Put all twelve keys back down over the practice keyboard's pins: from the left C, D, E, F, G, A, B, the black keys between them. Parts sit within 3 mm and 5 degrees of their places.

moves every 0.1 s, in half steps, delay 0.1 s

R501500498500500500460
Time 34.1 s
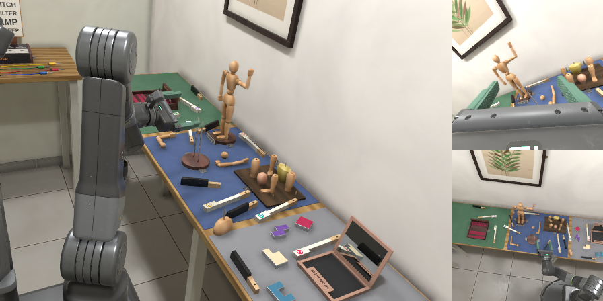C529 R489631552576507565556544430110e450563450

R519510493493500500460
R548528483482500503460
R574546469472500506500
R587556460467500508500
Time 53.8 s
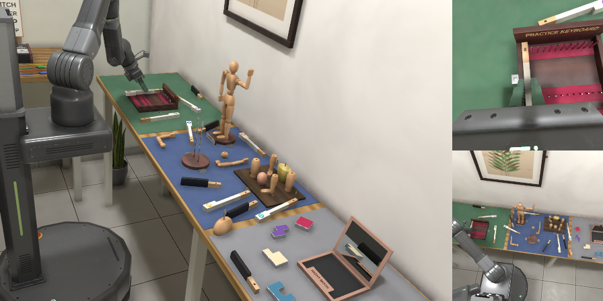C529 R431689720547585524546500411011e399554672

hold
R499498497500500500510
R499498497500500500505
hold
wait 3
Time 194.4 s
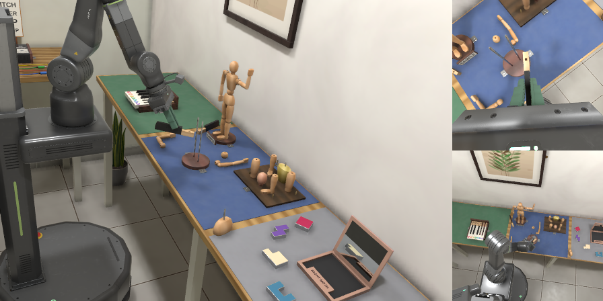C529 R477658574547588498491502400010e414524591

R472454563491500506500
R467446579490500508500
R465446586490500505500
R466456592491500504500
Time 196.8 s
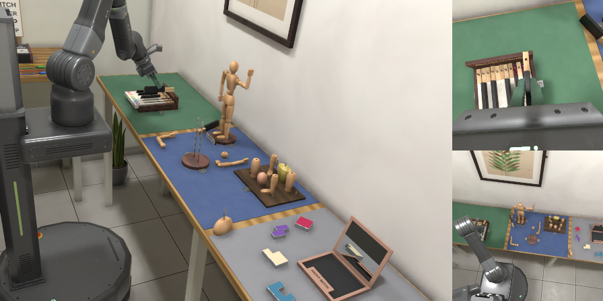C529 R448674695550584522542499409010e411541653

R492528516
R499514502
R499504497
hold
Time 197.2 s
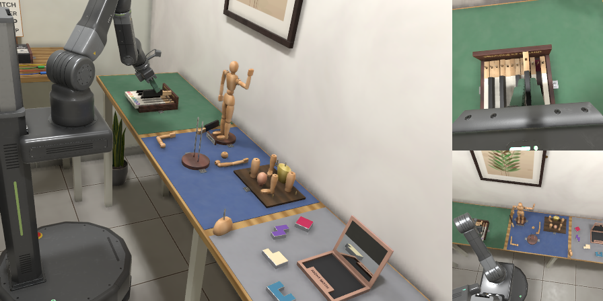C529 R447679699547584525546500411010e414544656

R499500497
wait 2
R501502498499500502500
R502506497
R502508497501500498500
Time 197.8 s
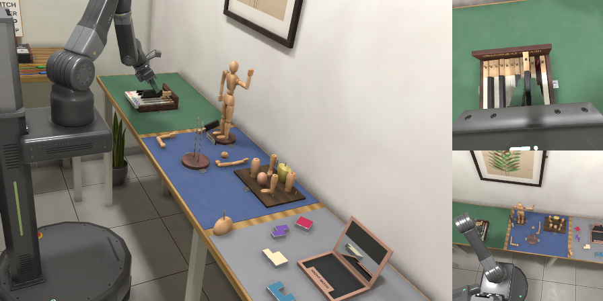C529 R447680699547585525546500411010e415544656

R499510497
R499510497502500497500
R499508497
R498510496
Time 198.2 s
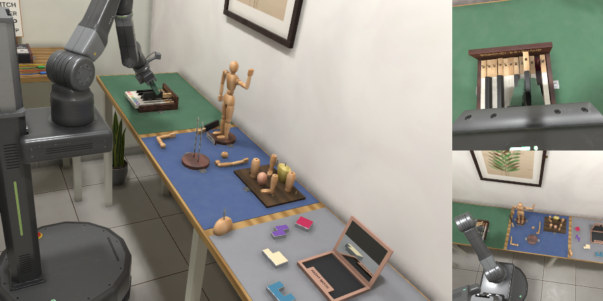C529 R447682699548584525546500411010e416546658

R499510497
R499510497
R499510497
R499510497499500502500
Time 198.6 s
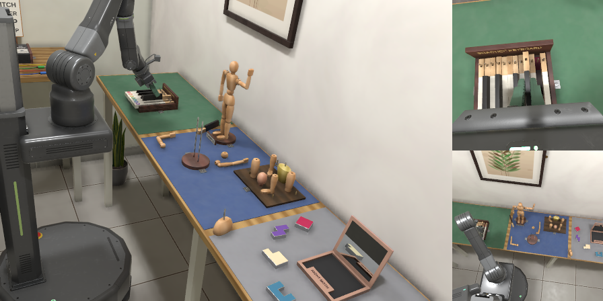C529 R447685699548584525546500411010e417548659

R501510498
R501510498499500502500
R499508497499500502500
R498504499
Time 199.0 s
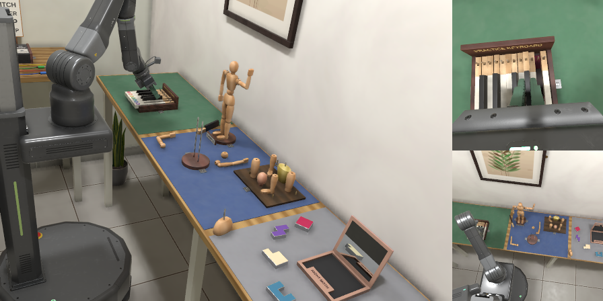C529 R447687699547585525546500411010e419550661

hold
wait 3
R499498497
R500498496
hold
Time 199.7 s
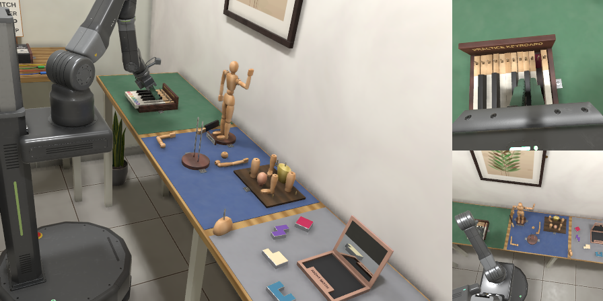C529 R447688699547585524546500411010e419550661

hold
hold
R499498497500500500510
R499498497500500500505
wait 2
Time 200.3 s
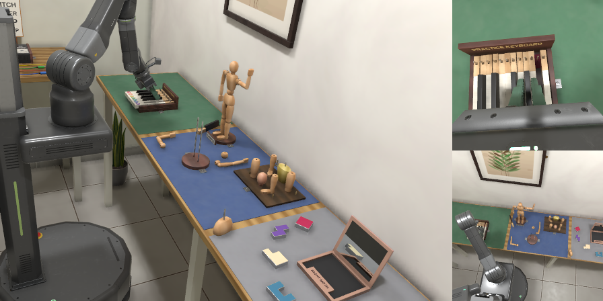C529 R447688698547585524546500411020e419550661

hold
hold
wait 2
R499480497
R502464497500502500500
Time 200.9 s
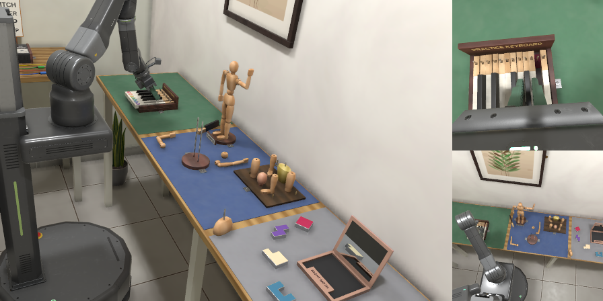C529 R447688698547585524546500411015e419550661

R513460491502510497500
R525468483503520495513
R535474475504530493500
R541478469505536492500
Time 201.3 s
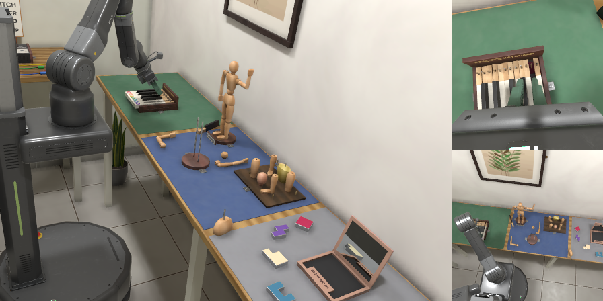C529 R452679696552583519534501406015e415545656

R544482464505538489500
R544486459504538490500
R544488457503538492500
R543488454501538491500
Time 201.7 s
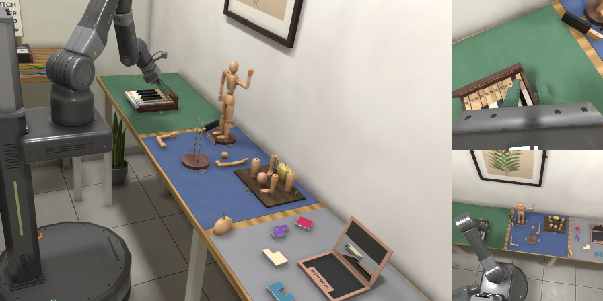C529 R461676688561579506507502400028e415545656

R544490452500538493500
R547492452499538494500
R552494455499538497500
R554494456499538497500
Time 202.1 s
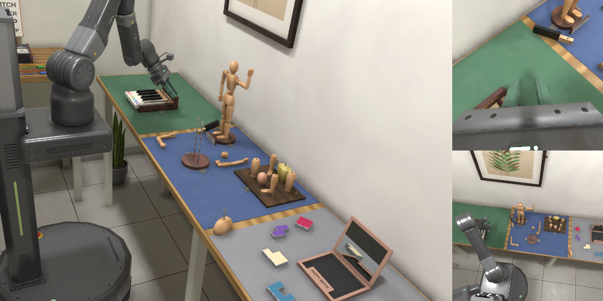C529 R471675678563577488479502402028e418546656

R557496462498540499500
R556498467500540500500
R553498472500538500500
R547496475498538499500
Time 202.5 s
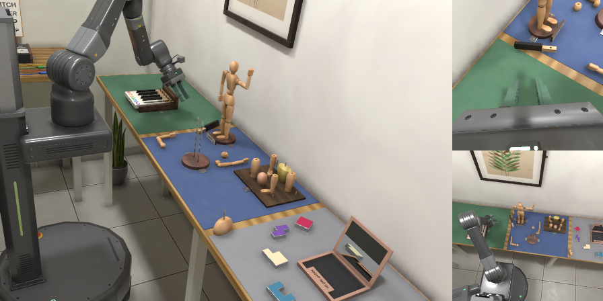C529 R482675672558577473455502411028e422548657

R537498478497538498500
R528500482497538498500
R522502483498538499500
R518502483498538499500
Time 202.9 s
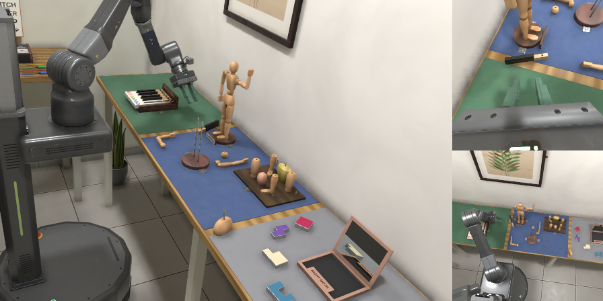C529 R490675667547576455430501429028e428553660

R515502484498538499500
R514504485498538499500
R513504487500538500500
R514504485501538498500
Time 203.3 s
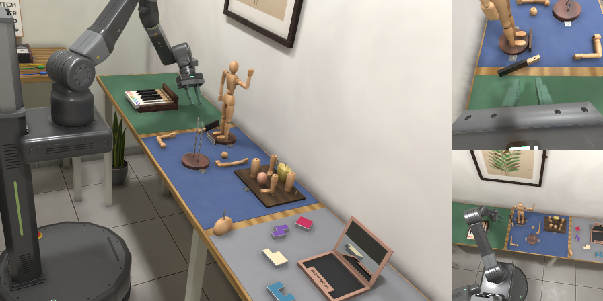C529 R493676665534575444414500448028e432557661

R515506484502538497500
R515506484502538497500
R518506483502538497500
R520504484500538496500
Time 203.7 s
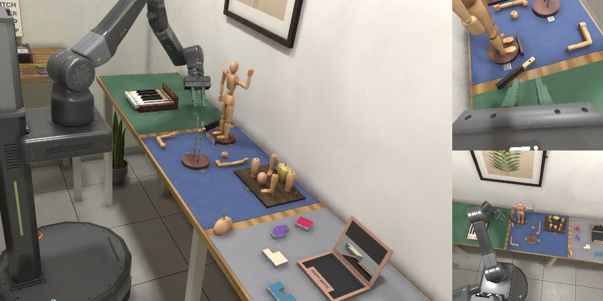C529 R497677661517576437403503478028e440564662

R521506482500538496500
R522506481502538494500
R526508478502538494500
R526508478502538494500
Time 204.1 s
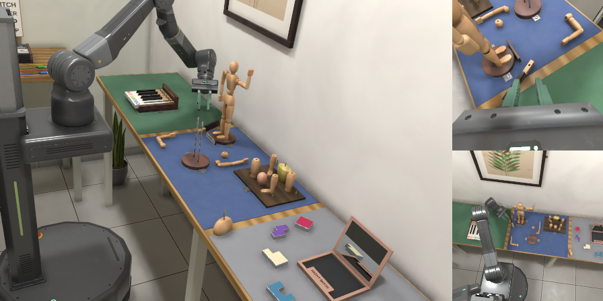C529 R502679658501576435400507506028e447569660

R527510477500538493500
R525512475500536493500
R520514479500528496500
R514514485499520497500
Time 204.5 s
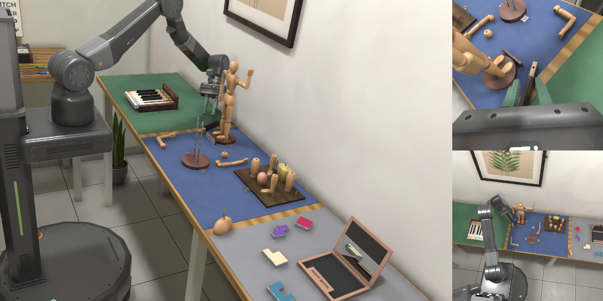C529 R507681654489576436405511529028e454574658

R507510493499510497500
hold
hold
hold
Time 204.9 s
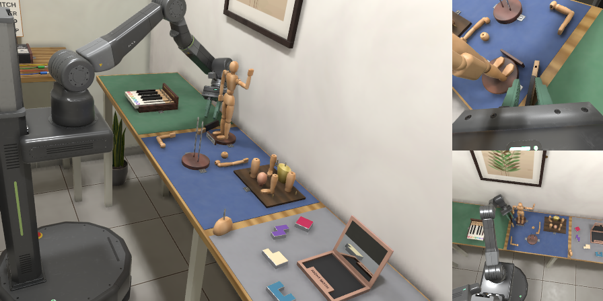C529 R508683652486576436407512535028e457577657

R498512499500502500500
R498528499
R498536499
R498532499
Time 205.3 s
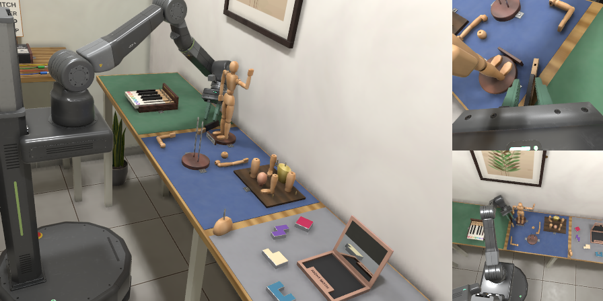C529 R508688652485576436408512536028e458580658

R498520499
R499510497
hold
R498500499
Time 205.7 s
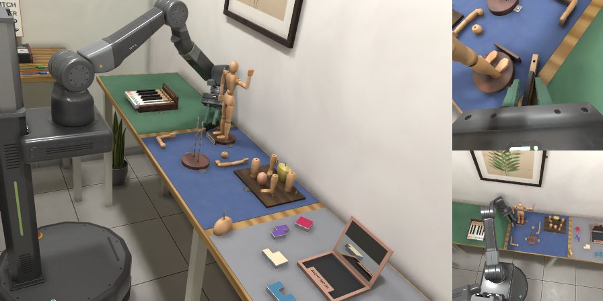C529 R508691652485576436408512536028e459582659

R498498499501500498472
hold
R498498499500500500500
hold
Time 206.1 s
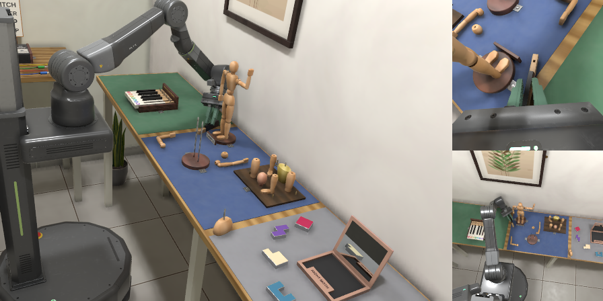C529 R508691652485576437408512536010e459582659

hold
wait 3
R499490497
R497478498502498501500
R487470506502488501500
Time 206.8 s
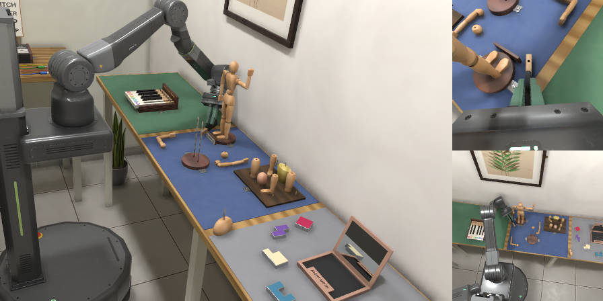C529 R508690652485576437408512536010e458580658

R476470516501478503500
R467472522501470506500
R465478523501464506500
R463482522501462506500
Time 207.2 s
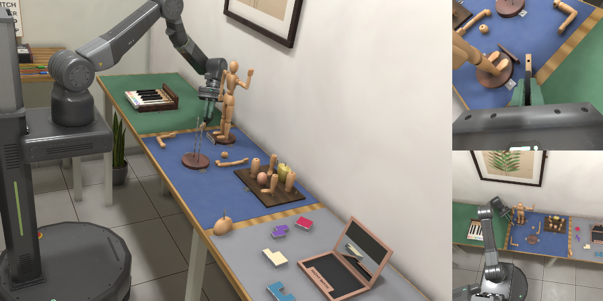C529 R504685655493576436403510523010e453575660

R464484520501462506500
R466486516501464506500
R467486515500464504500
R468486513500462504500
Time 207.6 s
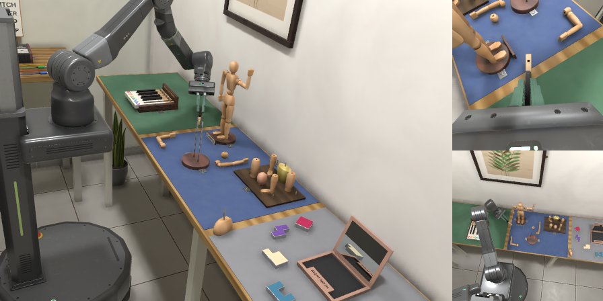C529 R497682660508577436400506495010e443567662

R469488511498462503500
R470488510498462503500
R473490509499462502500
R476490508499462502500
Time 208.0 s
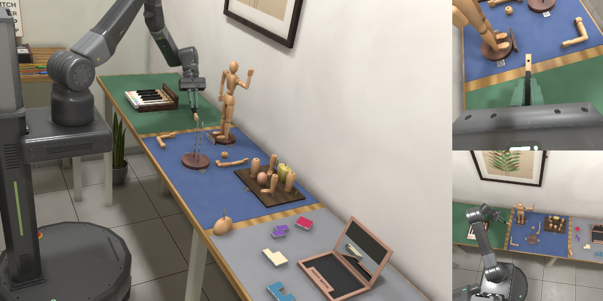C529 R490679663525576440407502464010e433560663

R479492508499462502500
R480492509500462500500
R483494508500462500500
R483494508500462500500
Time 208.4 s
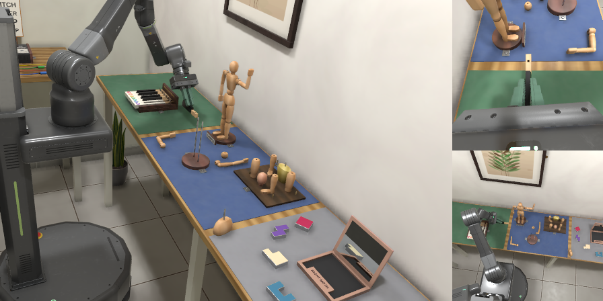C529 R485677666541576449421502439010e427555662

R483496508500462500500
R480496509500464500500
R479498511501464498500
R475496513501462498500
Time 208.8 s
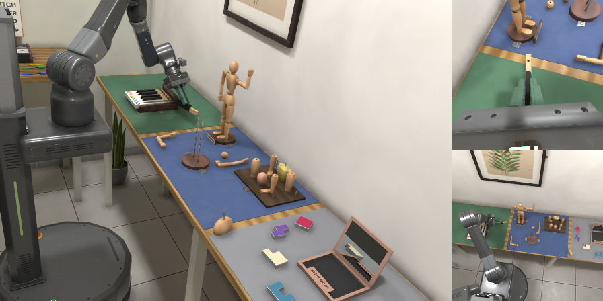C529 R481677668553576462440501420010e423551660

R471496512500462500500
R464494513502462501500
R458492514502462501500
R454486513500462500500
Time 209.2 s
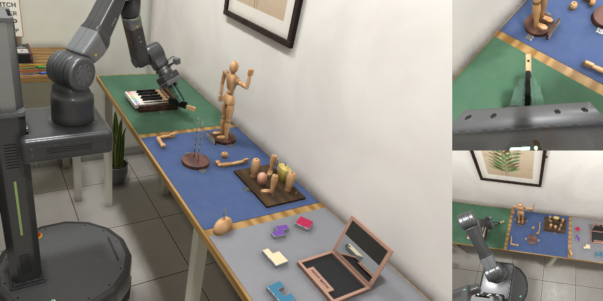C529 R476676671561576476462502408010e420548658

R450484516500462500500
R447484516500462500500
R448484519501462498500
R451484526501462498500
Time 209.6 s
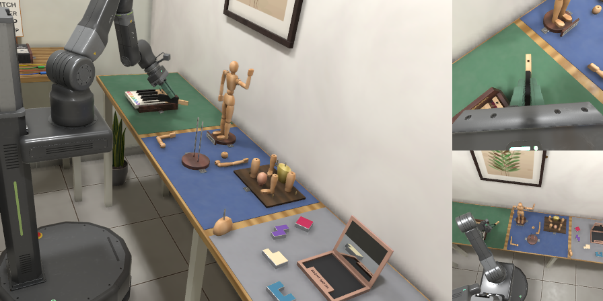C529 R464673675566575496493502400010e415542653

R453488530500462500500
R459494535500462500500
R466500540500462500500
R470508545499462502500
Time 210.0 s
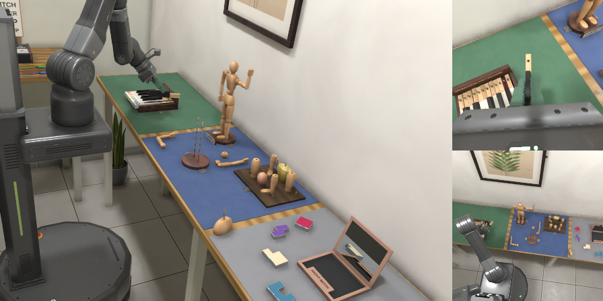C529 R455671681565575512517501401010e413540651

R476516546498464503500
R483526539498470503500
R490530527498478503500
R496522514499488502500
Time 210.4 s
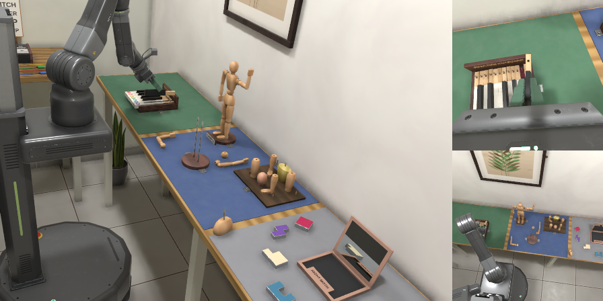C529 R450675692559576528543500410010e417543653

R500512504
hold
R499500497
hold
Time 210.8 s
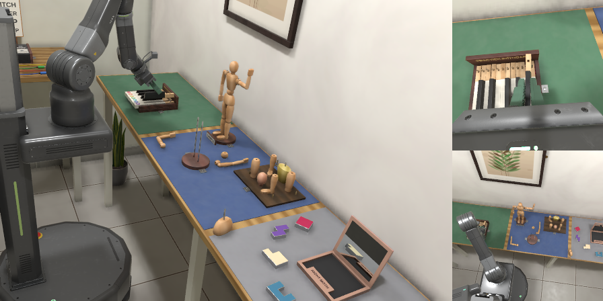C529 R450678693557576530546500411010e418545655

hold
R500500500502492504500
R500502500503484507500
hold
hold
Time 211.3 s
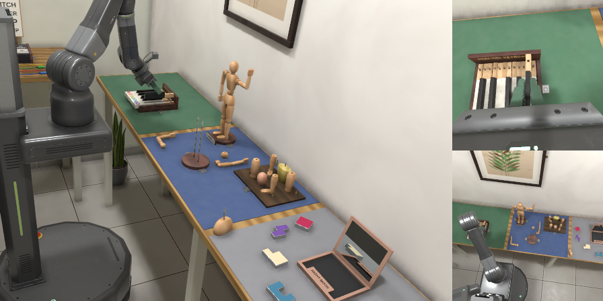C529 R450678693553578534552502415010e422544652

R498498499500498500500
hold
hold
R499500497
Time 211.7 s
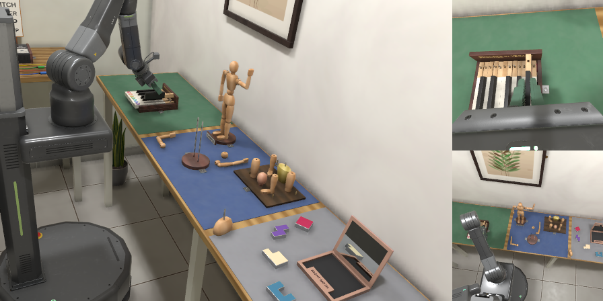C529 R450678693552578535553502415010e422544652

R499502497
R499506497
R499508497
R498510499501500498500
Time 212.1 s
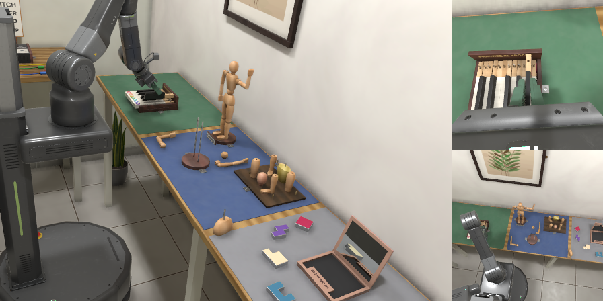C529 R450680693552578535553502415010e423545653

R498510499502500497500
R498510499502500497500
R499510497
R499510497
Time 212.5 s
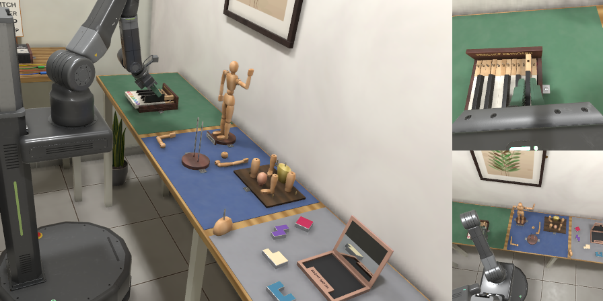C529 R449682693554576536553502415010e424548655

R499510497
R499510497
R501510498
R501510498499500502500
